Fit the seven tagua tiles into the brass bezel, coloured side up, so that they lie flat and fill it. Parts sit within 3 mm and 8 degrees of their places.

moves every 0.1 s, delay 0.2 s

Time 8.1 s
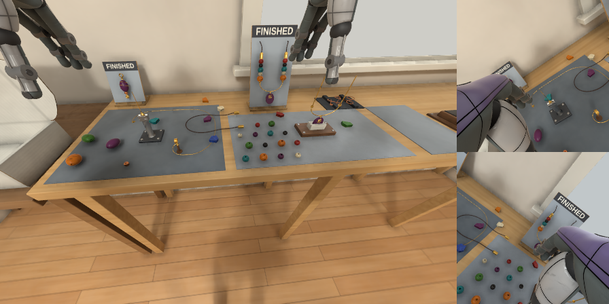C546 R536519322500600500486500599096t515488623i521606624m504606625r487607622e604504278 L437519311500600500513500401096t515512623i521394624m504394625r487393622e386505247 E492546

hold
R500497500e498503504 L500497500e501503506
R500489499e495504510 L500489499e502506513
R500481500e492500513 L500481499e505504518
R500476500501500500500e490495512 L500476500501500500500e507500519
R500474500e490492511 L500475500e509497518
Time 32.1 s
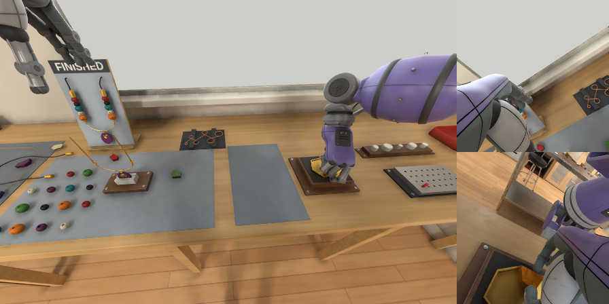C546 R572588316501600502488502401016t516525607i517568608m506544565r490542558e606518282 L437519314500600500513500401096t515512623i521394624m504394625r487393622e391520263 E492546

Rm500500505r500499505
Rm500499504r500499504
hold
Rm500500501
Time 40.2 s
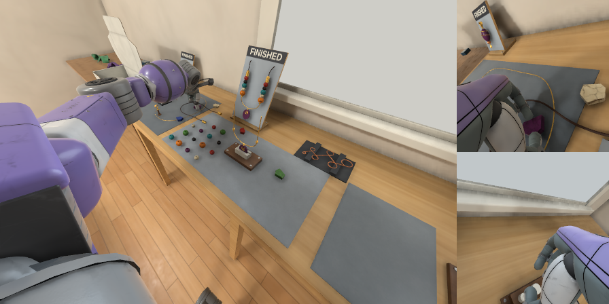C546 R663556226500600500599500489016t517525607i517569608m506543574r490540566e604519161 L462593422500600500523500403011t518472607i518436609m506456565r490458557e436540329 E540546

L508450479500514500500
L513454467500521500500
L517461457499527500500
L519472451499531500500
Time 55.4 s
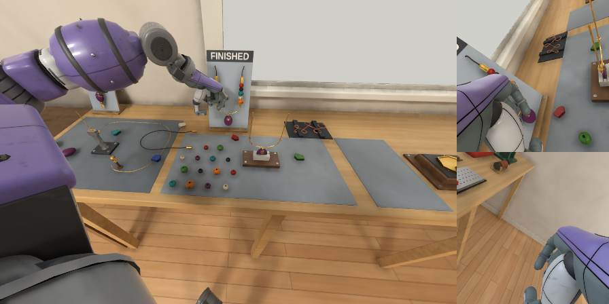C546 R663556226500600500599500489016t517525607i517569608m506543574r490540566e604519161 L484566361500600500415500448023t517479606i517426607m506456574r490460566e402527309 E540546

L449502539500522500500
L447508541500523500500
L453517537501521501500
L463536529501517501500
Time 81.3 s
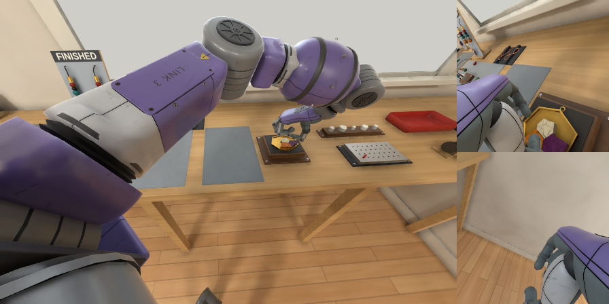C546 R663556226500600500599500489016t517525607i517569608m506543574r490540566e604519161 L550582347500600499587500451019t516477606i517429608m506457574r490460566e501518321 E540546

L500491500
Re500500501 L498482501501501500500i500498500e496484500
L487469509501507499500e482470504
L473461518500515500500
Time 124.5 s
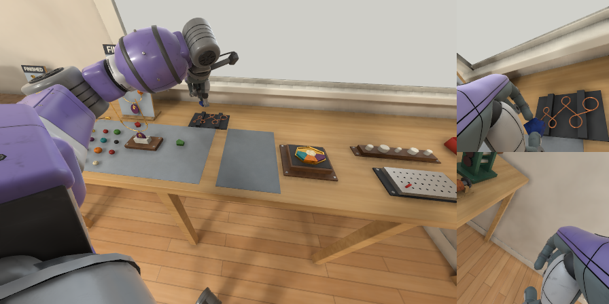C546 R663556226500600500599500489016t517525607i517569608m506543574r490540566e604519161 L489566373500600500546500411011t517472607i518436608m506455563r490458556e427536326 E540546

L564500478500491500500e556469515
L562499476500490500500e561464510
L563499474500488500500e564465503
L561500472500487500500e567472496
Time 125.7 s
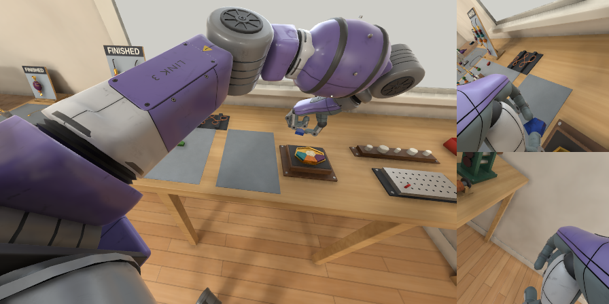C546 R663556226500600500599500489016t517525607i517569608m506543574r490540566e603518161 L559579339500600500585500448011t517472607i518436608m506455563r490458556e507517316 E540546

L502515499500500500500
hold
hold
L499500500501500499500
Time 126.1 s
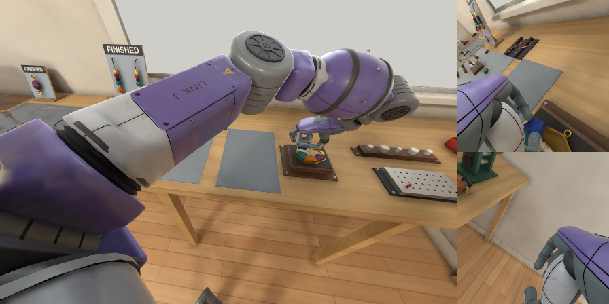C546 R663556226500600500599500489016t517525607i517569608m506543574r490540566e604518161 L561584339500600500586500448011t517472607i518436608m506455563r490458556e511522314 E540546

L499502499505500497500
L499504498508500496500
L499505499506500497500
L500504500
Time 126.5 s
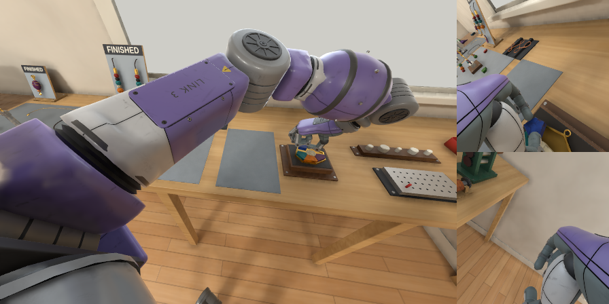C546 R663556226500600500599500489016t517525607i517569608m506543574r490540566e604518161 L560586338504600508586501448011t517472607i518436608m506455563r490458556e509521315 E540546

L501503498
L501501497
L500501497
L500502499
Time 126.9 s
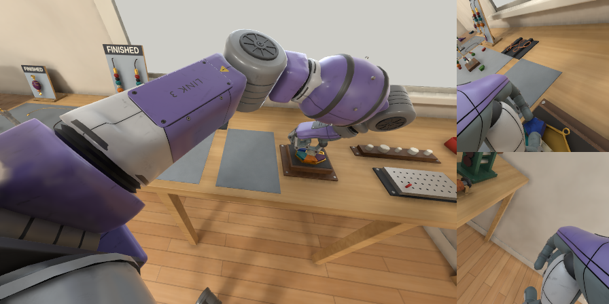C546 R663556226500600500599500489016t517525607i517569608m506543574r490540566e604518161 L561586338505600508586500448011t517472607i518436608m506455563r490458556e508521316 E540546

hold
L500501501t499496498i501505498
Lt500498499i500502499
Lt500501500i500499500
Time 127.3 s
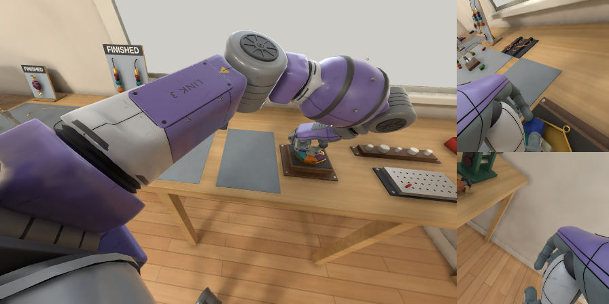C546 R663556226500600500599500489016t517525607i517569608m506543574r490540566e604518161 L561587338505600508586500448011t517472607i518436608m506455563r490458556e509522316 E540546

Lt500502500
Lt500503500i500498500
Lt499505500i499494500m500501504r500501504
Lt499503500m500501507r500501505
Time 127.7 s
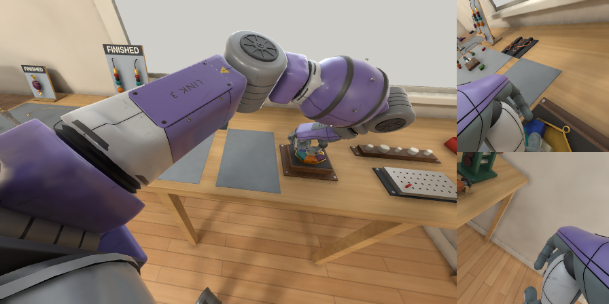C546 R663556226500600500599500489016t517525607i517569608m506543574r490540566e604518161 L561587338504600508586500448014t517474607i518435608m506455563r490458557e509522316 E540546

Lm500501507r500501505
Lm500500506r500501505
Lm500500504r500501504
Li500500499m500500503r500501503
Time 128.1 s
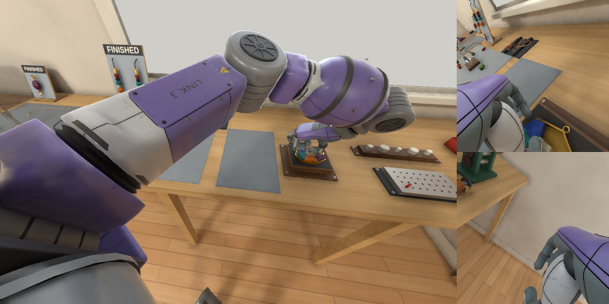C546 R663556226500600500599500489016t517525607i517569608m506543574r490540566e604518161 L561587338504600508586500448019t516477607i517430608m506457572r490459564e509522316 E540546

hold
Lr500500501
L500500500500500501500t501500499
L500496500496500503500
L499489502492500504500t500499499
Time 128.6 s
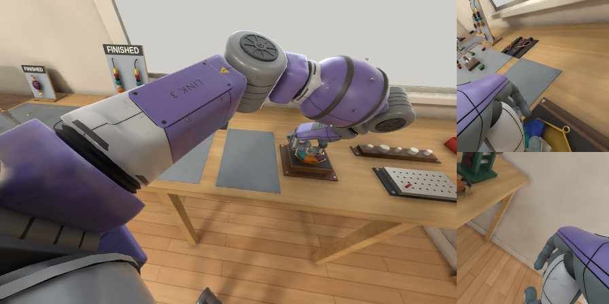C546 R663556226500600500599500489016t517525607i517569608m506543574r490540566e604518161 L560587338503600508586501448019t517477607i517430607m506457574r490460566e509522315 E540546

L490473507493503503500t500499500i500501500
L478462514497508501500e474471516
L463467522500513500500e456464522
L451482527500517500500e443467524
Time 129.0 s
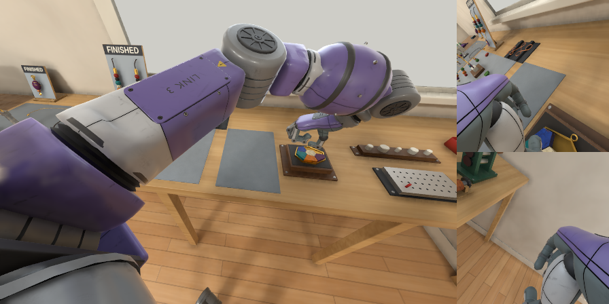C546 R663556226500600500599500489016t517525607i517569608m506543574r490540566e603518161 L556577341500600500583500444017t517476606i517431607m506457574r490460566e504516318 E540546

L443494530500520501500e433477524
L442497529500520500500
L442501527499520500500
L442500526499520500500
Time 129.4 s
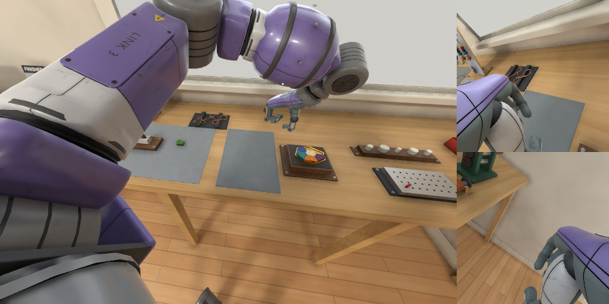C546 R663556226500600500599500489016t517525607i517569608m506543574r490540566e604518161 L533572353500600501564500423017t517476606i517431607m506457574r490460566e477506328 E540546

L442500525500519501500
L441500525500519501500
L440500523500520500500e422523489
L440500522500520500500e424532482
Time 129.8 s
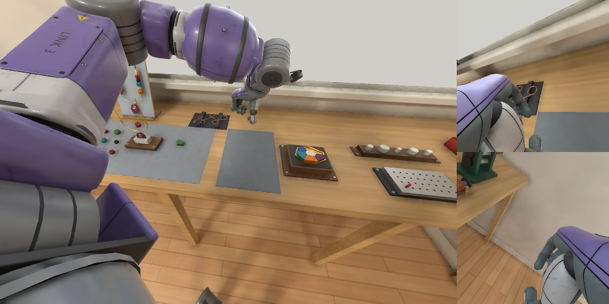C546 R663556226500600500599500489016t517525607i517569608m506543574r490540566e603518161 L505572365500600500535500406017t517476606i517431607m506457574r490460566e445509329 E540546

L439500521500520500500e430531474
L439501519500520500500e436532468
L438500518500520500500
L435501517501520501500
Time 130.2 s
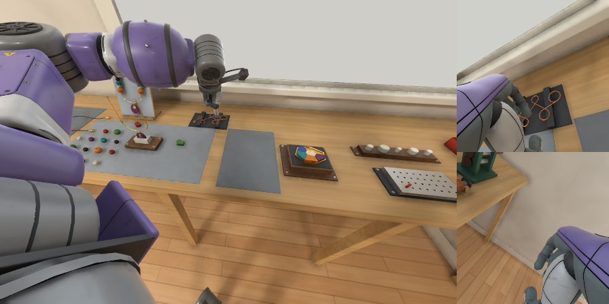C546 R663556226500600500599500489016t517525607i517569608m506543574r490540566e604518161 L480573373500600500506500400017t517476606i517431607m506457574r490460566e415522319 E540546

L435500516501520500500
L437500514500520500500
L436500513500521500500
L437500511500521501500
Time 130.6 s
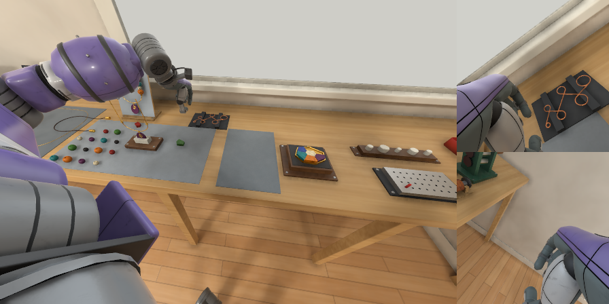C546 R663556226500600500599500489016t517525607i517569608m506543574r490540566e604518161 L452572380501600500477500403017t517476606i517431607m506457574r490460566e397534303 E540546

L437501510500520501500
L436501509500520501500
L435502508501521500500
L439506506501520500500
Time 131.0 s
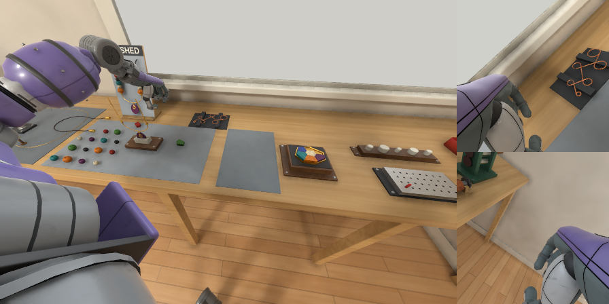C546 R663556226500600500599500489016t517525607i517569608m506543574r490540566e604518161 L425573384501600500449500414017t517476606i517431607m506457574r490460566e392538295 E540546

L447522505500517501500
L458538503500514501500
L473544502500508501500
L488537501501503501500
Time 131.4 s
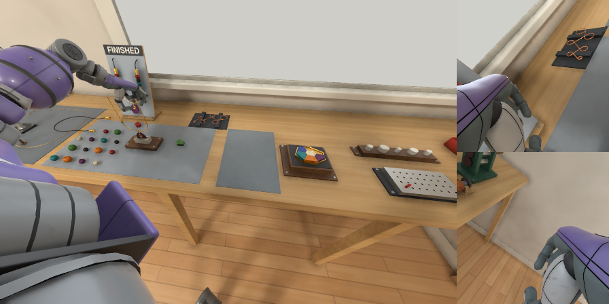C546 R663556226500600500599500489016t517525607i517569608m506543574r490540566e604518161 L406582386501600499432500427017t517476606i517431607m506457574r490460566e394537298 E540546

L496523500
hold
L500501500
hold
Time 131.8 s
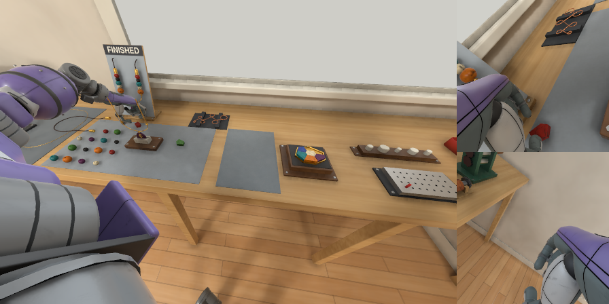C546 R663556226500600500599500489016t517525607i517569608m506543574r490540566e604518161 L403592386500600500430501429017t517476606i517431607m506457574r490460566e395537299 E540546

L500501500t500498500i500502500
L500506501
L500512501500501501500
L500512500i500501500
L500508500t500497499i500504499m500500498r500500498
